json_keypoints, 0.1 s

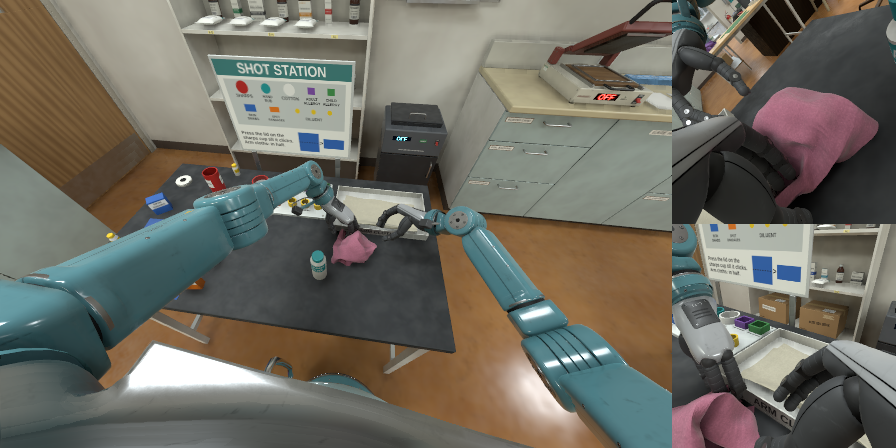R 550 -33 76, -22 60 -77, 94 34 0, 37, tips 15 20 124, 21 72 125, 5 73 125. L 555 98 20, 0 0 -100, 8 100 0, 31, tips 15 -24 125, 21 -70 125, 4 -69 125. Base. Camera 125 17 609, 61 14 -78, 22 -98 0
{"right": {"points": [576.9, -105.5, 168.5, 523.6, -43.0, 76.5, 577.3, -23.4, 76.5], "thumb": [14.7, 20.5, 124.2], "index": [20.9, 72.3, 125.2], "middle": [4.6, 73.1, 125.1]}, "left": {"points": [555.4, 97.3, 139.9, 557.3, 122.9, 20.0, 553.3, 72.4, 19.9], "thumb": [15.0, -24.0, 124.7], "index": [21.3, -69.9, 125.2], "middle": [3.9, -69.4, 125.1]}, "base": [0.0, 0.0, 0.000]}

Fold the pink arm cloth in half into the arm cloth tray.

{"right": {"points": [576.9, -105.5, 168.5, 523.7, -42.9, 76.5, 577.2, -23.4, 76.5], "thumb": [15.4, 20.2, 123.9], "index": [20.8, 72.6, 125.2], "middle": [4.2, 72.5, 125.2]}, "left": {"points": [555.4, 97.3, 139.4, 557.4, 122.9, 19.5, 553.4, 72.9, 19.3], "thumb": [14.9, -23.8, 124.7], "middle": [3.8, -69.5, 125.1]}, "base": [0.0, 0.1, 0.000]}
